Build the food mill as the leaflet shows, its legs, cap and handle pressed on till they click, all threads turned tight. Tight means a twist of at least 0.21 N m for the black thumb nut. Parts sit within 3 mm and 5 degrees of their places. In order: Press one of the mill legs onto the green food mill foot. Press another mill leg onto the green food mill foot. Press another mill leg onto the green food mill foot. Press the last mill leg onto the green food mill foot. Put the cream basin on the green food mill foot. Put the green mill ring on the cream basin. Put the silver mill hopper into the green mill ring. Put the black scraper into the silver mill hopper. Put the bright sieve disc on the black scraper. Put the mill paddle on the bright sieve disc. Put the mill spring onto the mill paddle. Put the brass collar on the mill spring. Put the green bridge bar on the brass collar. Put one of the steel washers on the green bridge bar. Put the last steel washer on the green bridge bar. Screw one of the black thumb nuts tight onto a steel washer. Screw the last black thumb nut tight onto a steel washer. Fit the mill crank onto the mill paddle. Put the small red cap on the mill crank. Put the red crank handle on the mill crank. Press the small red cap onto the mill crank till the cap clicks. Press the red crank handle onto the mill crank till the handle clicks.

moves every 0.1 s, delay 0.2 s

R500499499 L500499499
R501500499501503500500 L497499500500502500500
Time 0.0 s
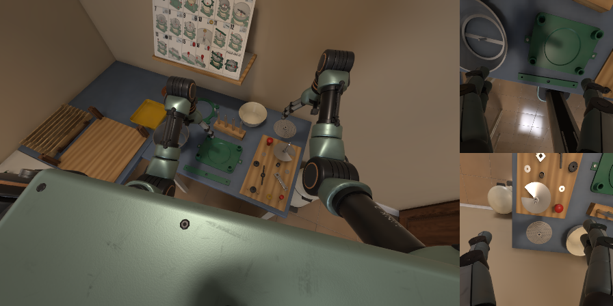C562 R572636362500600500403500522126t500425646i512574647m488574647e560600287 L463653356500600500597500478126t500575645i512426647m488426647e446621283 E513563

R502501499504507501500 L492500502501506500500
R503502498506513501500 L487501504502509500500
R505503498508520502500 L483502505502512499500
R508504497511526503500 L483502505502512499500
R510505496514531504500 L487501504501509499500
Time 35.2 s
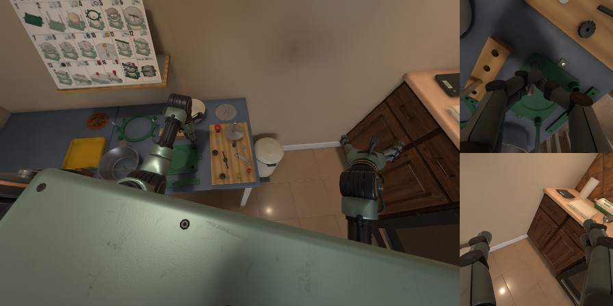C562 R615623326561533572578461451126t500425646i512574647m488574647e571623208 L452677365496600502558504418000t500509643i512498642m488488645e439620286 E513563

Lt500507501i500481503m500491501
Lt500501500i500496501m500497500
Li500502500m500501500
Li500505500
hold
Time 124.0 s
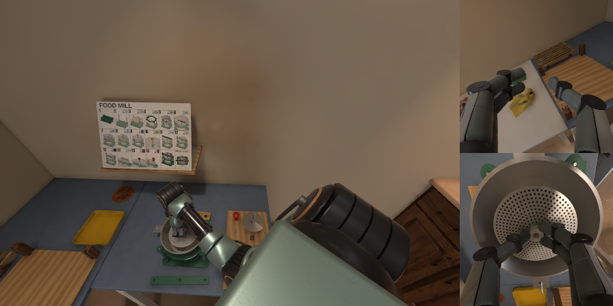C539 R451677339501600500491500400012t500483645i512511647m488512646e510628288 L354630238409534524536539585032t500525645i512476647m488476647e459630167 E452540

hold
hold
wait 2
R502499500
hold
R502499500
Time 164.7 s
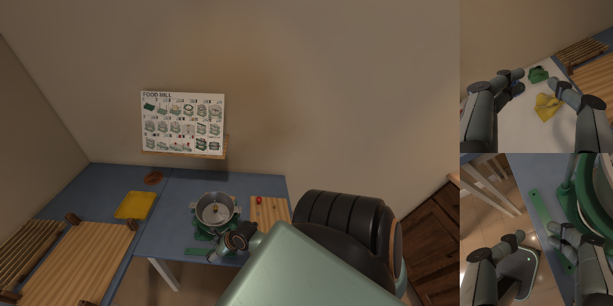C539 R480695327446582520550512585031t500475645i512523647m488523646e571624267 L353630238409534524536539585032t500525645i512476647m488476647e458630167 E452540

R498520502502512502500
R500509501502506501500
hold
R501500499
hold
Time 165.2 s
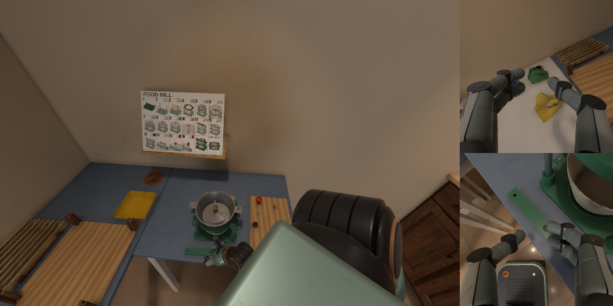C539 R480705328448579534566511574031t500475645i512523647m488523646e564626260 L353630238409534524536539585032t500525645i512476647m488476647e459630167 E452540

R499500500
R494505503
R489510505
R486512506
R487513506
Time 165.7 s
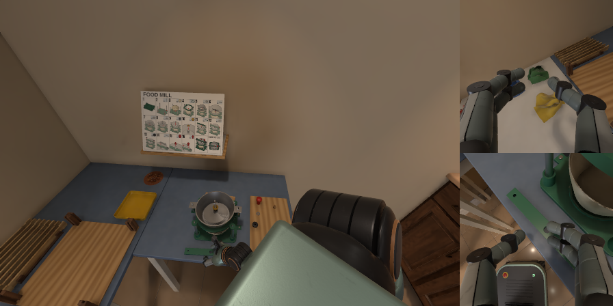C539 R477707329449579534566511574031t500475645i512523647m488523646e561627261 L353630238409534524536539585032t500525645i512476647m488476647e458630167 E452540

R492512504
R497510501
R500507500
R501505500
hold
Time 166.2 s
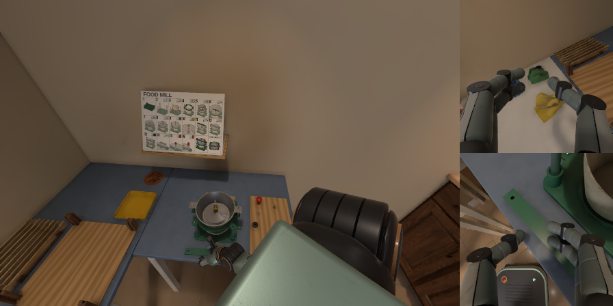C539 R473713331449579534566511574031t500475645i512523647m488523646e555629264 L353630238409534524536539585032t500525645i512476647m488476647e459630167 E452540

R500502499m500500501
R497501499499500499500
R493501500498500499500
R485501503497500498500m500500501
R478502504495500495500
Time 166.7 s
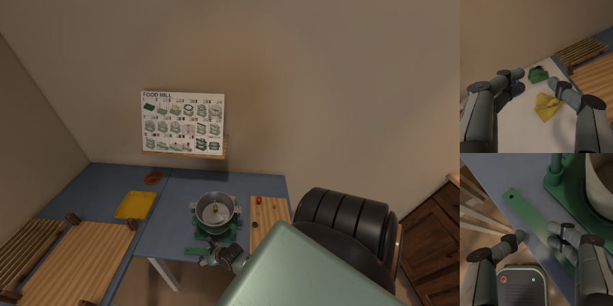C539 R471714331449579534566511574030t500475645i512523647m488523646e553630265 L353630238409534524536539585032t500525645i512476647m488476647e458630167 E452540

R473502505494500494500
R470502506493499494500m500502502
R469502506493499494500
R469502505493500494500m500503502
R469502505494500494500m500503502
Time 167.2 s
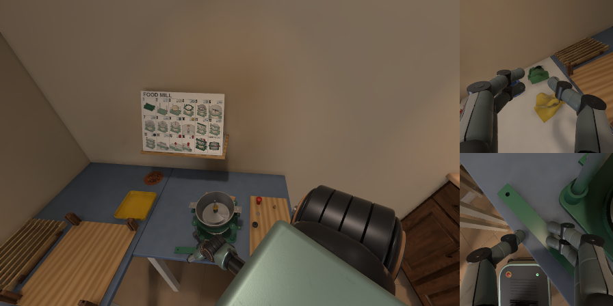C539 R457714334458587525567511574030t500475645i512523647m488522646e537633271 L353630238409534524536539585032t500525645i512476647m488476647e458630167 E452540

R470502505494499494500
R473502505494499495500
R479502504495499496500m500502501
R488502502497500498500
hold
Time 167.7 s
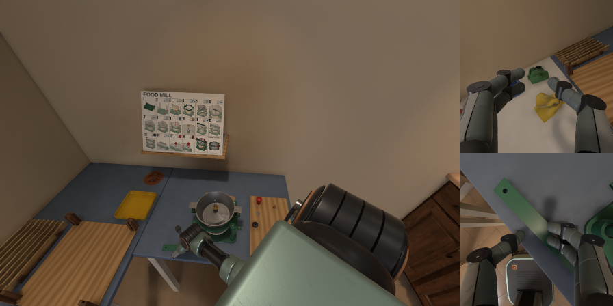C539 R443714337467593516567511573031t500475645i512523647m488523647e520631281 L353630238409534524536539585032t500525645i512476647m488476647e459630167 E452540

hold
hold
R502492499m500501500
R502483499
R501477500m500500499
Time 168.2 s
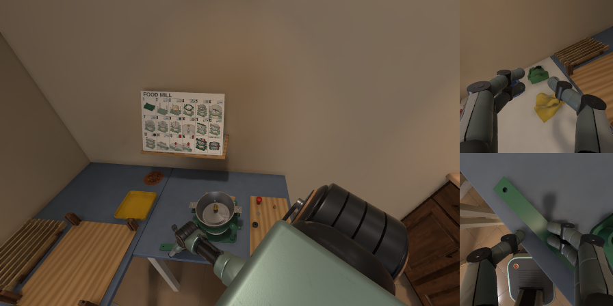C539 R442713336468593515567511573031t500475645i512523647m488524648e519631281 L353630238409534524536539585032t500525645i512476647m488476647e459630167 E452540

R501477499m500499499
R501485499
hold
hold
hold
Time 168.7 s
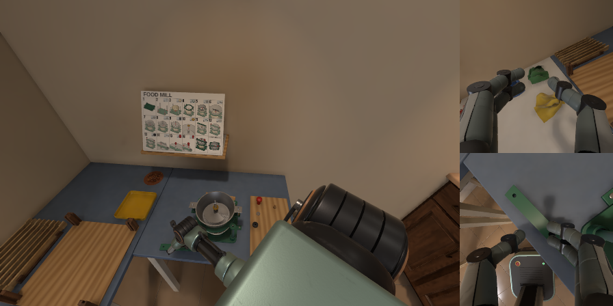C539 R442705336467593515567512573031t500475645i512523647m488523646e520631278 L354630238409534524536539585032t500525645i512476647m488476647e459630167 E452540

hold
hold
Rt500498501i500503501m500502501
Rt500488504i500515504m500514504
Rt500466505i500527504m500527504
Rt500457501i500541501m500541501
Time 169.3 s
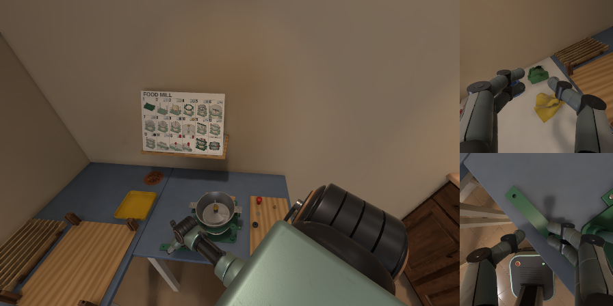C539 R442705336467593515567512573036t500473646i512526648m488526648e520631278 L354630238409534524536539585032t500525645i512476647m488476647e459630167 E452540

Rt500464497i500537497m500538497
Rt500478495i500526496m500526496
Rt500489496i500514496m500513496
Rt500495498
hold
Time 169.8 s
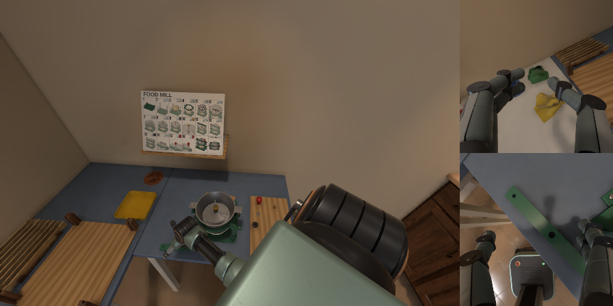C539 R442705336467593515567512573126t500427646i512571648m488571648e521631278 L354630238409534524536539585032t500525645i512476647m488476647e459630167 E452540

R501499500499498499500t500510501i500493500m500493500
R499498500498493497500t500514500i500488500m500488500
R499496501497488494500i500488500m500488500
R499495502496482490500t500508499i500490499m500489499
R501497504496477486500t500505500i500489500m500489500
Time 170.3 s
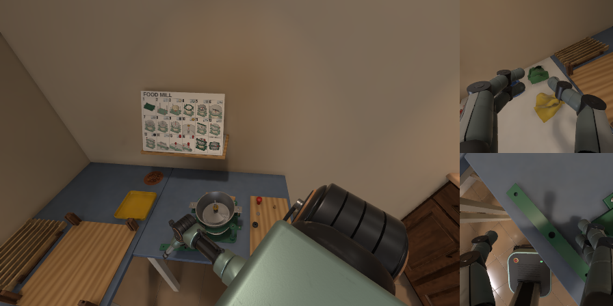C539 R441704336471595510560511579107t500438646i512563647m488562647e518631281 L354630238409534524536539585032t500525645i512476647m488476647e459630167 E452540

R505500506498472483500t500505500i500489500m500488500
R509506505500471485500t500505500i500488500m500488500
R510510503501474489500t500506499i500489497m500488496
R510512501502479492500t500507499i500488493m500488491
R508510500501485495500t500508499i500487487m500487485
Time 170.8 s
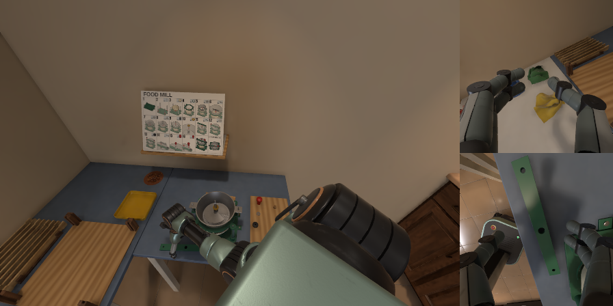C539 R445707338495600499517502598083t500446646i512547646m488546646e508626291 L354630237409534524536539585032t500525645i512476647m488476647e459630166 E452540

R505506501501491498500t500509497i500488486m500488487
R502502501t500509494i500489490m500490492
Rt500509491i500497495m500497497
R501499499500500500500t500512487i500497498m500497499
Rt500511490i500498500
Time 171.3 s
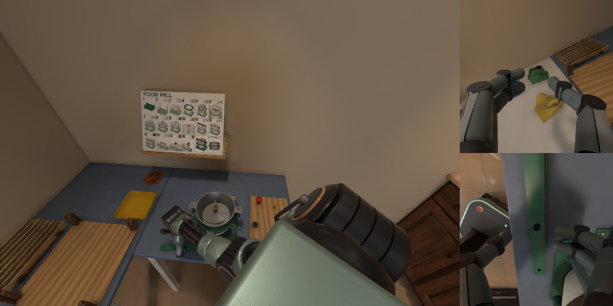C539 R447710339500600500502500600053t500459640i512529631m488529631e506626293 L354630238409534524536539585032t500525645i512476647m488476647e459630167 E452540

Rt500509494i500500501m500499500
Rt500499504i500498500m500498500
Rt500494504i500499500m500499500
Rt500499498
Rt500503496
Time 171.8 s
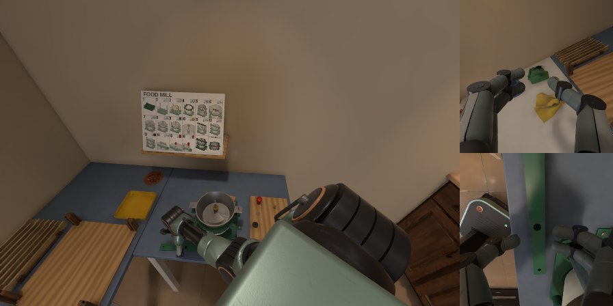C539 R447710339500600500502500600043t500467634i512528631m488527630e506626293 L354630238409534524536539585032t500525645i512476647m488476647e459630167 E452540

Rt500505496
hold
R501504500t500502499
R502514500
R502520500t500501500
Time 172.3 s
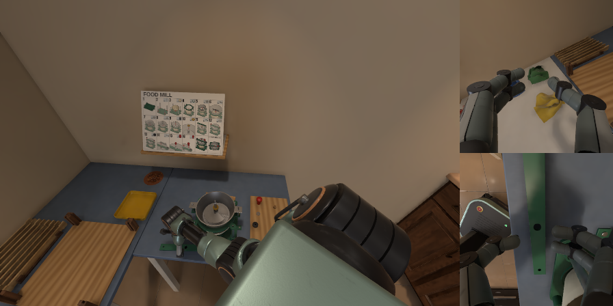C539 R447711339500600500502500600040t500471630i512527631m488527630e506626293 L354630238409534524536539585032t500525645i512476647m488476647e459630167 E452540

R501520500
R501517500
R501511499
R501507499
hold
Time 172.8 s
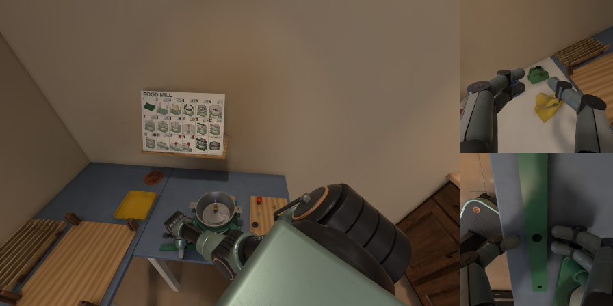C539 R447721339500600500502500600039t500472629i512527631m488527630e503623297 L354630237409534524536539585032t500525645i512476647m488476647e459630166 E452540

hold
Rm500501501
hold
Rt500507500i500493500m500493500
Rt500512500i500489500m500489500
Ri500488500m500488500
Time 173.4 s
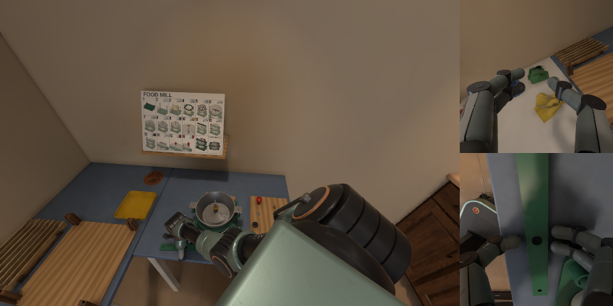C539 R447721339500600500502500600037t500472629i512526630m488526630e502623298 L354630238409534524536539585032t500525645i512476647m488476647e459630167 E452540

Rt500508500i500496500m500499500
Rt500496499i500500499m500500499
Rt500498498i500499498m500499498
Rt500500498i500496498m500495498
Ri500497499m500496499
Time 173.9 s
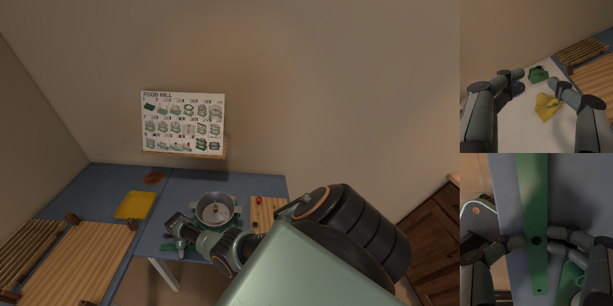C539 R447721339500600500502500600026t500477629i512520630m488521630e502623298 L354630238409534524536539585032t500525645i512476647m488476647e459630167 E452540

Rt500505499i500496500m500495500
hold
hold
Ri500496499m500495499
Rt500505498
R501496498
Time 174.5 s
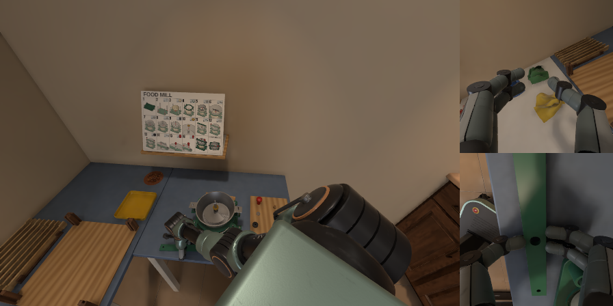C539 R447721339500600500502500600024t500478629i512519630m488519630e502623298 L354630238409534524536539585032t500525645i512476647m488476647e459630167 E452540

R501487498
R500474498500501500500
R499462495500503501500
R500454494500504501500
R502448495500505500500
R505446498500506500500
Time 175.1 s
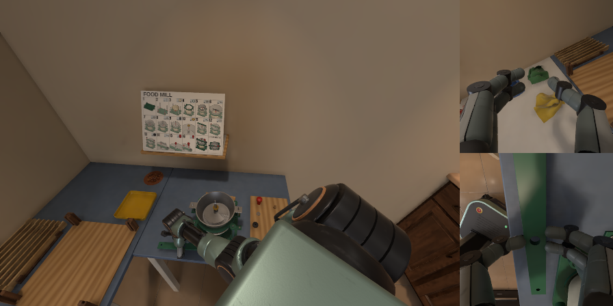C539 R447709337499600500505500600024t500478629i512519631m488518631e508627290 L354630237409534524536539585032t500525645i512476647m488476647e459630166 E452540

R510447504499506500500
R516451510499505500500
R522453515500504500500
R526457520500504500500
R530461524500503500500
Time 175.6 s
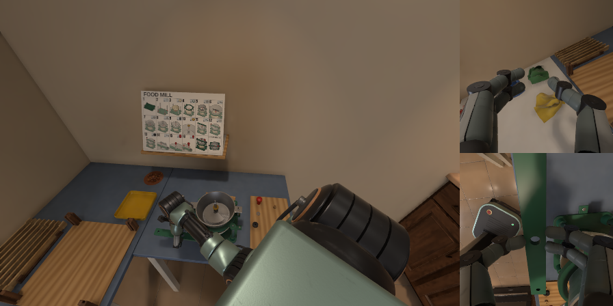C539 R452681339498600500515500599024t500478629i512519631m488518631e514629288 L354630238409534524536539585032t500525645i512476647m488476647e459630167 E452540

R532467527499502500500
R535471531
R537477534500500500500
R538485534500498499500
R534494531500495499500
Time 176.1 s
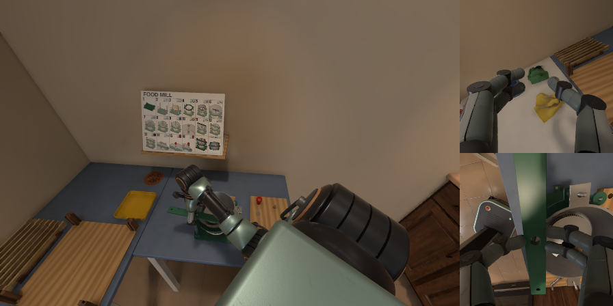C539 R469663354498600500519501598024t500478629i512519631m488518631e530627306 L354630238409534524536539585032t500525645i512476647m488476647e459630167 E452540

R526504524500493499500
R516508514500494499500
R507504506
hold
hold
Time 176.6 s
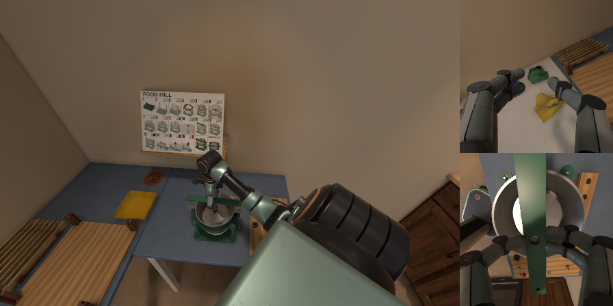C539 R482663367499600499510501599024t500478629i512519631m488518631e541623316 L353630237409534524536539585032t500525645i512476647m488476647e458630166 E452540

hold
R501502499501499499500
R502505500
R502506500
R501506499
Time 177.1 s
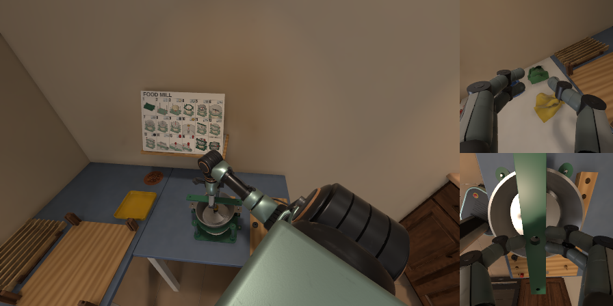C539 R482664367500600500509500600024t500478629i512519631m488518631e541623316 L354630237409534524536539585032t500525645i512476647m488476647e459630166 E452540

hold
hold
hold
R501502499t500505498i500495498m500495497
R502504500
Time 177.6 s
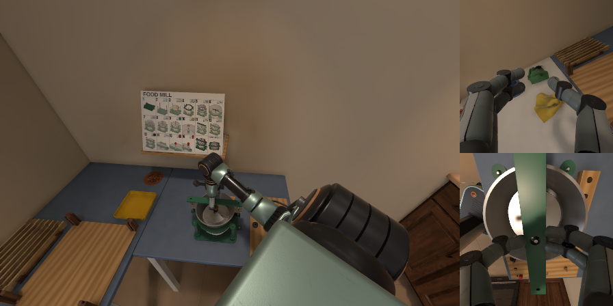C539 R483666367501600500509500600024t500478629i512519631m488518631e541623315 L354630237409534524536539585032t500525645i512476647m488476647e459630166 E452540

R501505500
R501505499
R501506498
R501505499
R500502500
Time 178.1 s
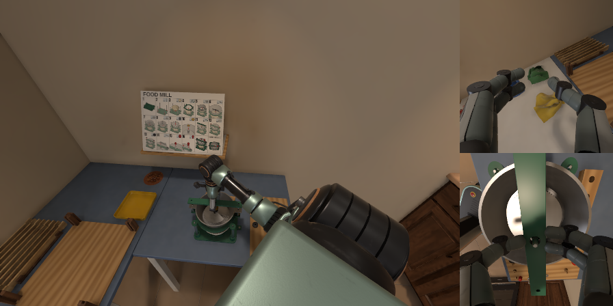C539 R483670367501600500509500600024t500478629i512518630m488518630e541624314 L354630237409534524536539585032t500525645i512476647m488476647e459630166 E452540

hold
hold
hold
R500499498500500501500
R500501498499500502500
R501502499499500502500
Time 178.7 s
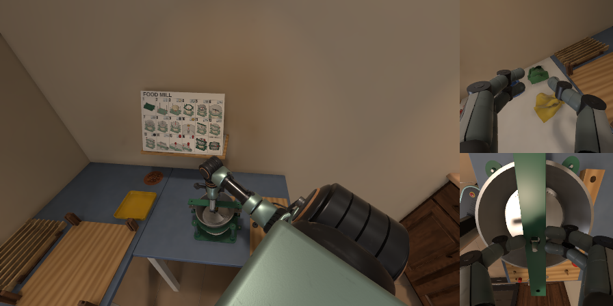C539 R483671367500600500509500600024t500478629i512518630m488518630e541624314 L354630237409534524536539585032t500525645i512476647m488476647e459630166 E452540

R501502499
R500502499
R500502499
R500501499
hold
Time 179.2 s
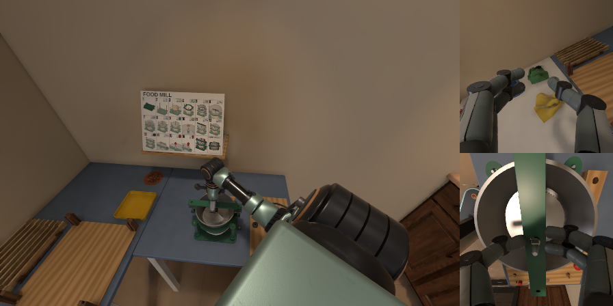C539 R483673367498600499509501600024t500478629i512518630m488518630e541624314 L354630237409534524536539585032t500525645i512476647m488476647e459630166 E452540

hold
hold
R501503499
R501508499
R500507499
R500505499t500504499i500497499m500496499
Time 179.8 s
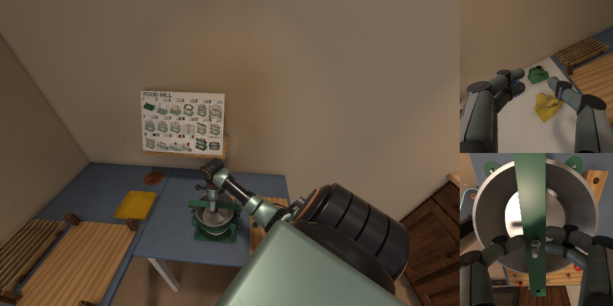C539 R483675367498600499509501600024t500478629i512518630m488518630e541624313 L354630237409534524536539585032t500525645i512476647m488476647e459630166 E452540

Rt500501500i500499500m500499500
R501498499t500499500i500501500m500501500
Rt500498500i500502500m500502500
Rt500497499i500503499m500503499
Rt500496500i500505500m500504500
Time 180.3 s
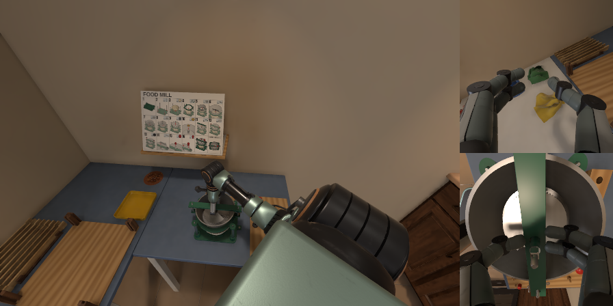C539 R483676367498600499509501600026t500476630i512519631m488519631e541624313 L354630237409534524536539585032t500525645i512476647m488476647e459630166 E452540

Rt500496500i500506500m500506500
Rt500498500
hold
Rm500502500
R501490499
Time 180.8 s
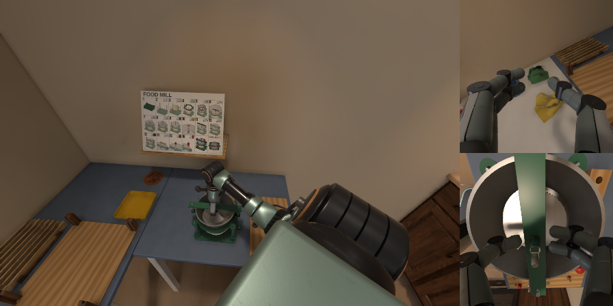C539 R483676367498600499509501600036t500472630i512525631m488525631e541624313 L354630238409534524536539585032t500525645i512476647m488476647e459630166 E452540

R501479499
R502472499
R503470499t500504500i500497500m500497500
R515473498501501499500t500502500i500499500m500499500
R530480497502502499500t500504499i500497499m500497499
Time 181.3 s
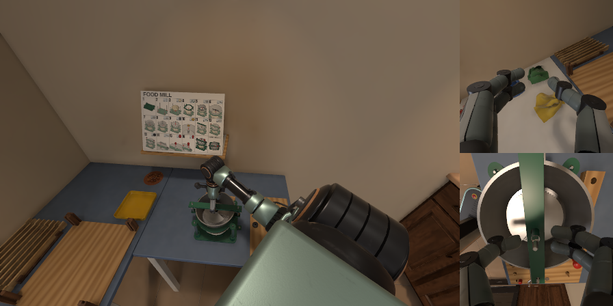C539 R483667367498600500509501600037t500472629i512526631m488526631e543623316 L354630238409534524536539585032t500525645i512476647m488476647e459630166 E452540

R542495497501502499500t500501500i500499500m500499500
R547508498500501499500t500501499i500498499m500498499
R549516499500500498500t500500501i500499500m500499500
R547521500t500499500
R544523500500500499500t500502500i500498500m500498500
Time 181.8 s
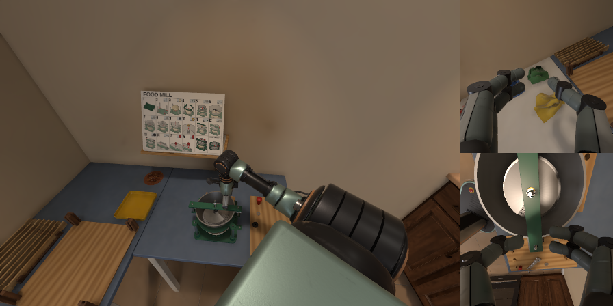C539 R502664367501600502511498599031t500476629i512523630m488524630e569612320 L354630237409534524536539585032t500525645i512476647m488476647e459630166 E452540

R544524500t500499500i500500501m500500501
R545525500499500499500t500502500i500499500m500499500
R544524500t500500501
R545526500t500502499i500498499m500498499
R544527500t500501500i500499500m500499500
